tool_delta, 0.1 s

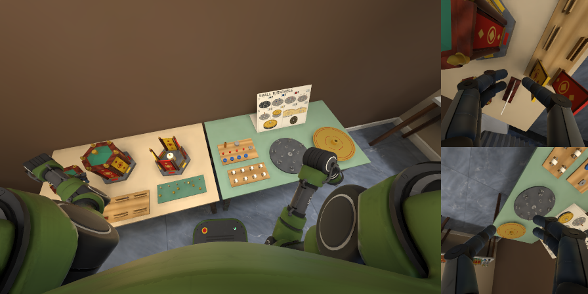R 438 663 239, 28 91 32, -75 0 66, 61, tips 0 -40 145, 12 38 147, -12 38 147. L -718 823 231, -8 98 17, 47 19 -86, 24, tips 0 21 146, 12 -20 146, -12 -20 147. Base. Head -3 60. Camera 1823, 0 87 50, 100 0 0

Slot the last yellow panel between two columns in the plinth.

R500500500500500500501t500499500i500500500m500500500 L477528485493503522501t500500500i500500500m500500500 B500500500
